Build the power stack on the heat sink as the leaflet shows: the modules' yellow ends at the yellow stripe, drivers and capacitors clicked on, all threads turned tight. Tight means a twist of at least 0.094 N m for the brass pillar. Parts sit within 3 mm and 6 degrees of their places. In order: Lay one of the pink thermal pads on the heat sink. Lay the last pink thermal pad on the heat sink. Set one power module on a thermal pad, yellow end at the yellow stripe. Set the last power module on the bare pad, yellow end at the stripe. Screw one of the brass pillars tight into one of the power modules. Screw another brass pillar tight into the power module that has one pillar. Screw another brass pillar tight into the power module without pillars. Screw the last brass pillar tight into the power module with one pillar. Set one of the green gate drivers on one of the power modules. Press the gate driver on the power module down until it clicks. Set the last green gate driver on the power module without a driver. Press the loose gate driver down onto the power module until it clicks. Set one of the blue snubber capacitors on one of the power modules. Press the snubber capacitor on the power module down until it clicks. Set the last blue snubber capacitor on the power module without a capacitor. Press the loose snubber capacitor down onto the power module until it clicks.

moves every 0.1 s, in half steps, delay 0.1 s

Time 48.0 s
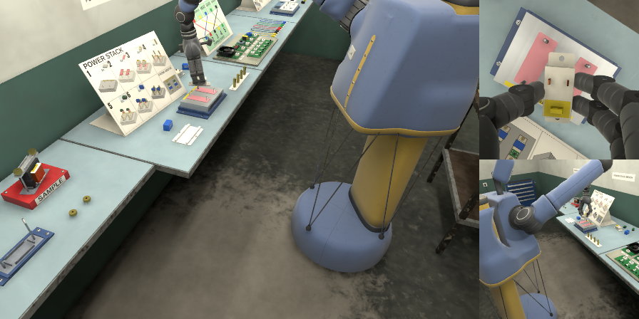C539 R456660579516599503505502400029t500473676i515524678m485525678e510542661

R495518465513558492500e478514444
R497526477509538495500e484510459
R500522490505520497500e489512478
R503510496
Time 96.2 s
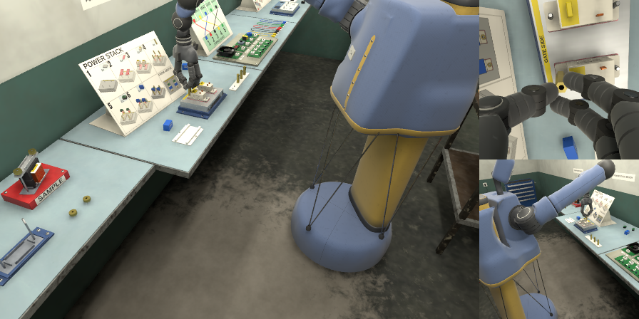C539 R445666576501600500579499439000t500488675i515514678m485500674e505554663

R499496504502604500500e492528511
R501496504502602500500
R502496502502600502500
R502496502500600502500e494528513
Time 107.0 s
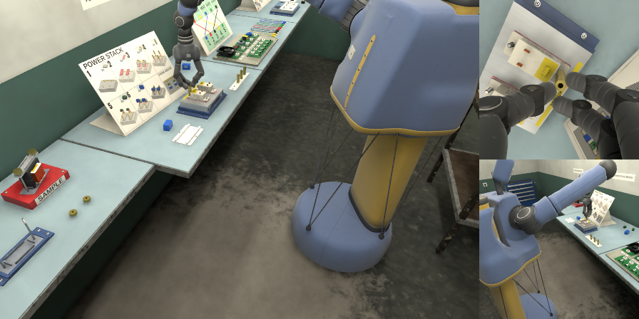C539 R446665578501600500402500481003t500485676i515517678m485504674e506553666

R496498497500412500500i500502500m500512504
R497496495500402500500m500510503
R499496496500400500500i500499500m500506502e503478480
R499496494500398500500m500504501
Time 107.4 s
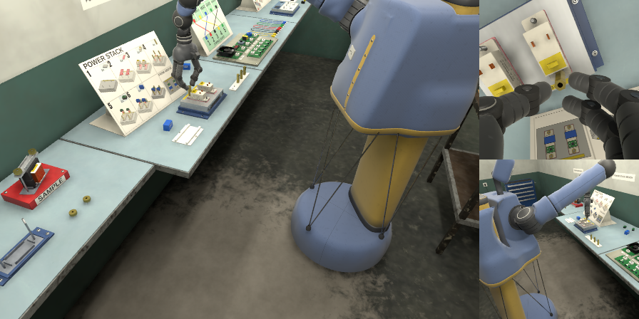C539 R445665578500600500431500428016t500480676i515520678m485516677e506552665

R499496492500398500500e506472477
R499498494500398500500e506474477
R501498492500398500500
R501496492498396502500e508474477
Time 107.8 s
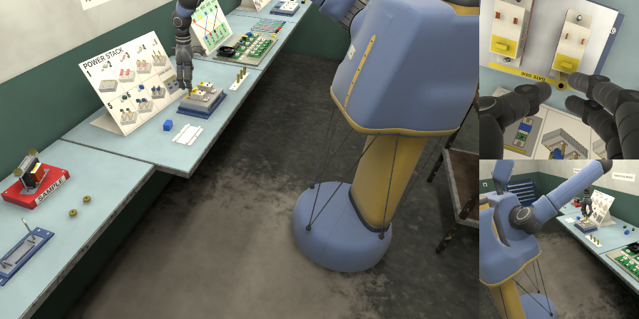C539 R445665577501600500489500401017t500479676i515519678m485518678e508545660

R503496492498394500500e510470477
R503494492500394500500e508472475
R506498491500394502500e508472473
R507498493500394502500e510472475
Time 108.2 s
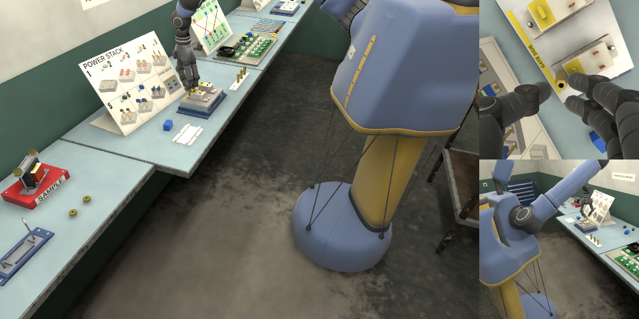C539 R445665576501600500567500426017t500479676i515519678m485519678e510538655

R509496495500396500500e512470476
R507496495500396500500e512470476
R509498495498394500500
R509498497498392500500e514470474
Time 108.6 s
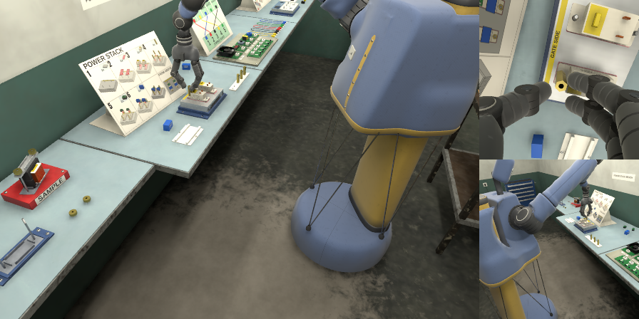C539 R446665575500600500600500492017t500479676i515519678m485519678e513531650

R508496499500390500500e517466470
R508496499500390502500e517468468
R510496502498390500500e517470470
R507496505498392500500
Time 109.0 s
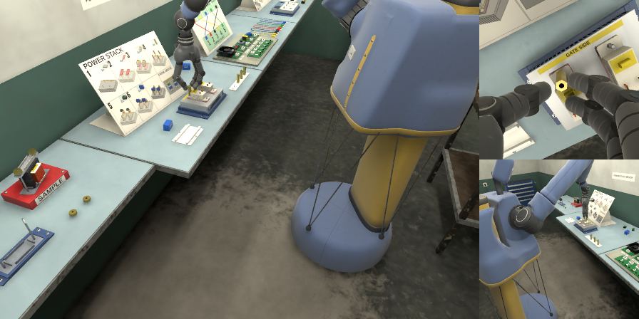C539 R447665575500600500575500566017t500479676i515519678m485519678e517523644

R506496503500398500500e511482480
R506498503500400502500e503496492
R505498505500404500500e497504504
R503496507498404500500e495506507
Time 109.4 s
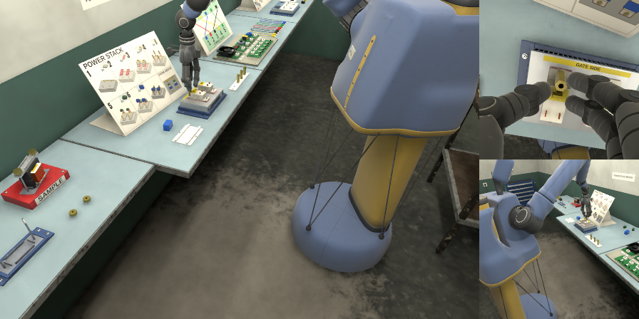C539 R448665576499600500511500599017t500479676i515519678m485519678e521519640

R501498504498404500500e495508507
R501498504500406500500e493510507
R502498502500422500500e487520516
R502498500500440500500e484526526
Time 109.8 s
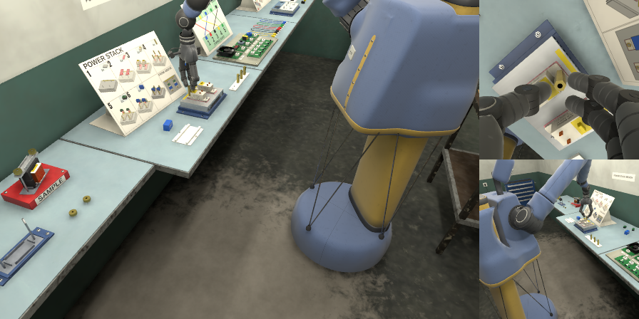C539 R448665577500600500447500584017t500479676i515519678m485519678e521519641

R502498502500466500500
hold
hold
hold
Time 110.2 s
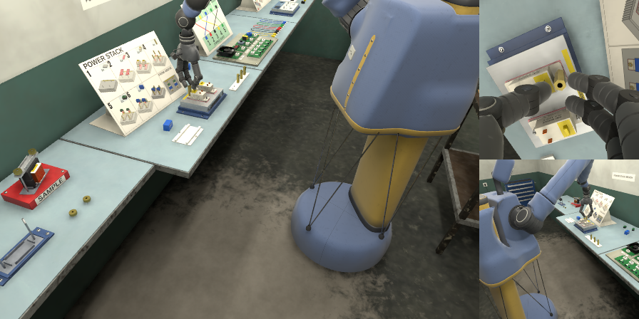C539 R448665578500600500430500571017t500479676i515519678m485519678e519521645

R503498496500504500500t500504500i500496500m500496500e490518511
R502498498500506500500i500495500e485524518
R502500498500508500500t500504500i500495500m500495500e485526520
R502500498500508500500t500504500i500495500m500495500e485524516
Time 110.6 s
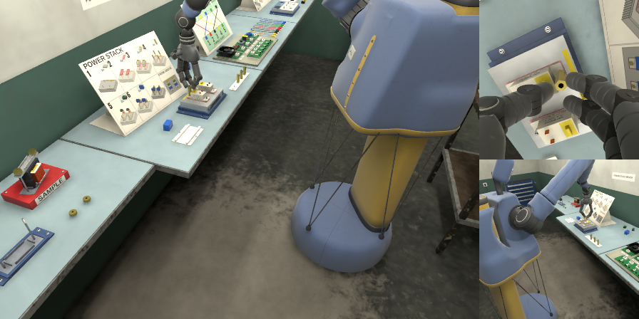C539 R448665578500600500432500573010t500483676i515516678m485515678e518523647

R503500496500510500500t500504500i500498500m500495500e485526516
R503498496500512500500t500504500i500500499m500495500e485526516
R503500496502514500500t500499500i500500499m500495500
R502500498502516500500t500505498i500494498m500497499
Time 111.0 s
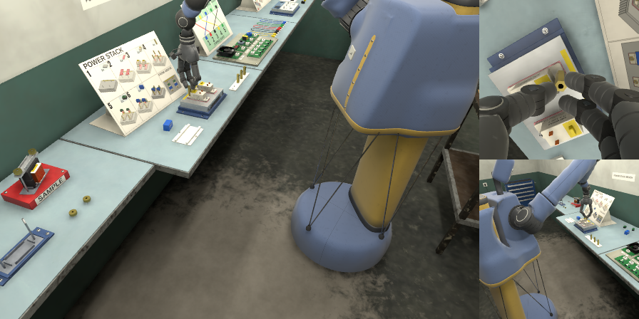C539 R448666577500600499438501578004t500486677i515515678m485510678e516527651

R503500496500520500500t500515493i500485495m500490495
R503500496500530500500t500524487i500478491m500484491
R503500494502558500500t500525486i500477489m500484491
R501498494502586500500i500476489m500489494
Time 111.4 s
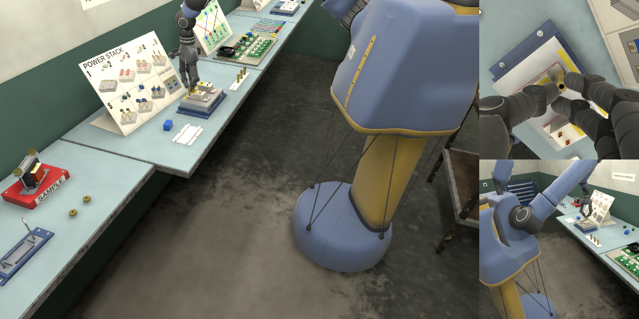C539 R448666577500600499450501586000t500489675i515514678m485501674e515529652

R499498492500600500500
R499498494500604500500
R499498494502604500500e482536511
R497498493502604500500
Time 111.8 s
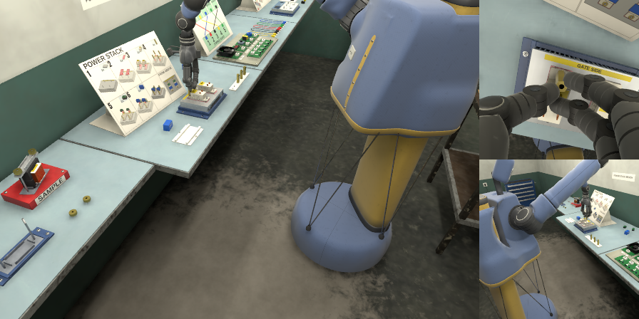C539 R448666576500600500523500597000t500489675i515514678m485499673e512536656

R497498495502604500500
R496498497500604500500e484536512
R496498497500604500500
R496498497502602500500
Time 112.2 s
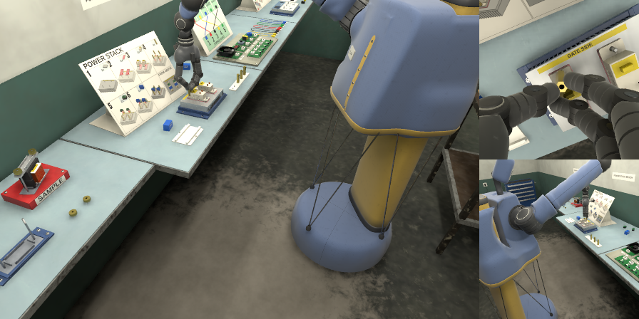C539 R447666575500600500583500555000t500489675i515514678m485499673e509543658

R496498499502602500500
R496498499500604500500e486532510
R496498501500604500500
R498498502502602500500
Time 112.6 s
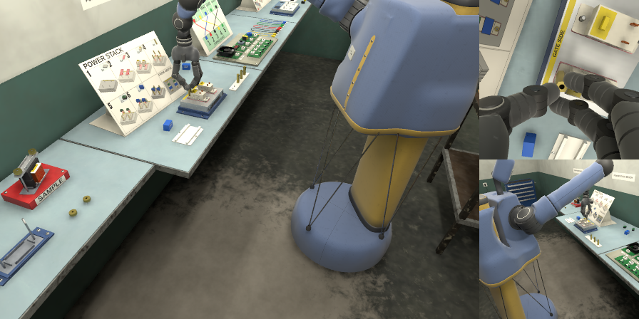C539 R445666575500600500599500484000t500489675i515514678m485499673e506549661

R498498502502602500500
R499498504500602500500e492528511
R499498504500602502500
R501498504502604500500
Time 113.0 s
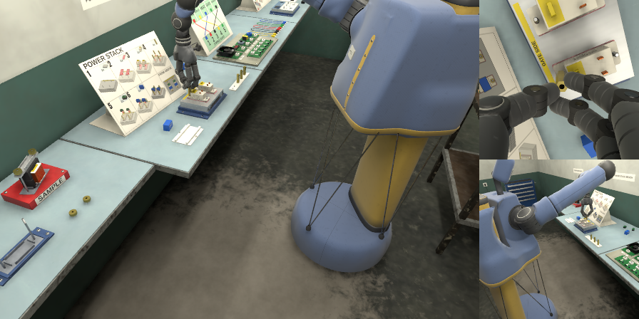C539 R445666576501600500562499422000t500489675i515514678m485499673e504555663

R501498504502604500500
R502498502502604500500e493528509
R504496503500602500500
R504496503500602500500e496524512
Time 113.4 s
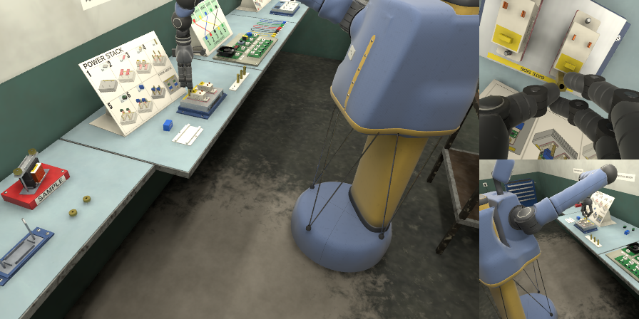C539 R445666577500600500492500400000t500489675i515514678m485499673e503561666

R504498503500598500500
R506496501502594500500e502494500
R506498499502594500500e502488498
R506496499502596500500t500523488i500475488
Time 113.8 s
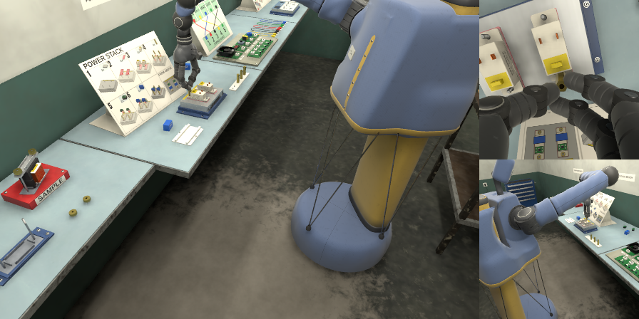C539 R445666578501600500430500429000t500489675i515514678m485499673e503563668

R504498499500592500500e497512504
R504498499500572500500e505484495
R503496496502552500500e510460487
R503498496502542502500e511456483
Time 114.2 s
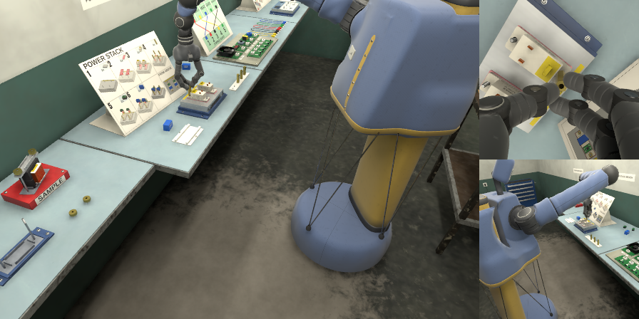C539 R447666579501600499402500479000t500489675i515514678m485499673e504562669

R503498496500536502500e508470489
R500498498500522500500
hold
R500498498500502500500
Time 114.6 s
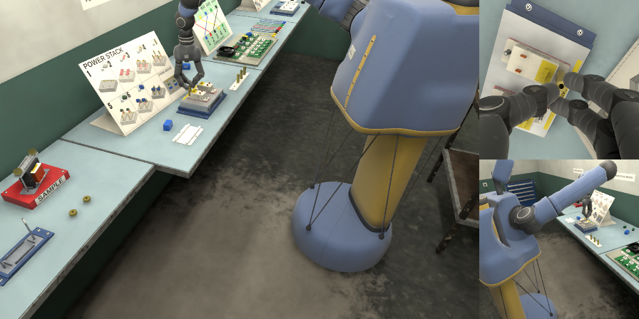C539 R447666578500600500400500499000t500489675i515514678m485499673e506555667

hold
R502498498
hold
hold
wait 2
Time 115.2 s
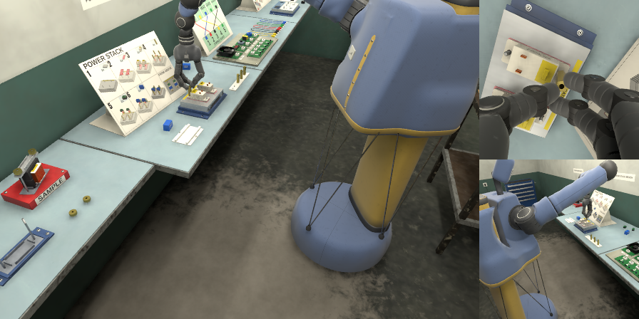C539 R447666578500600499400500499000t500489675i515514678m485499673e506555667

R500496498t500512495i500487495m500496498
Rt500499500i500499500m500499500
R502494498t500499500i500501500m500502500
R502494498t500498500i500503500m500503500
R502492498t500497500i500504500m500504500e501494494
R502486498t500494500i500505500m500511502e506480491
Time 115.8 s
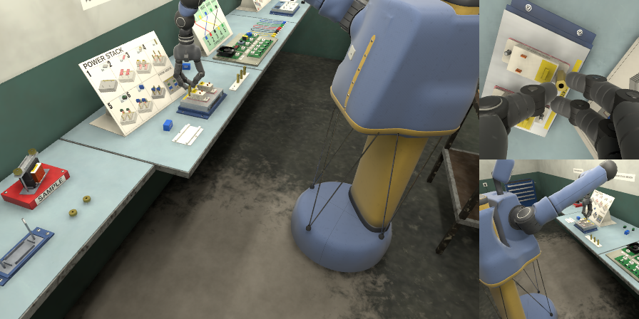C539 R447666578500600500400500499001t500486676i515517678m485501673e506555667

R504470499500496502500t500493500i500505499m500514503e513462492
R509454506499488506500t500496501i500501500m500513504e521458505
R525454520499468516500i500499500m500509503e536462542
R543464537500446526500e550472579
